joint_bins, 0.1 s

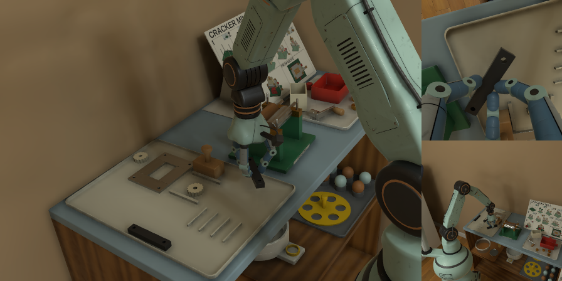R joints 42 23 117 9 36 -73, 304 -291 64, -1 1 -100, 91 41 0, 16, tips 0 -23 147, 9 7 145, -10 8 144. Torso joints 279. Base. Camera 113 622 713, 25 -82 -52, -97 -24 -9

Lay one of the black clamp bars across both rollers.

128 128 128 128 128 128 0 128 128 128 128 128 128 128 128 128 128 128 128 128
